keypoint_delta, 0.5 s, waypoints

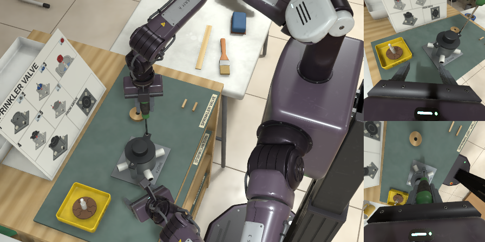R -96 1183 894, 1 100 -4, 100 0 10, 29. L -108 1303 662, -44 65 62, 82 0 58, 76. Base. Camera 1434, 1 81 58, 100 -1 0

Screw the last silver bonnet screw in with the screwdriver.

R502503499527499523457500483 L500500500 B500500500
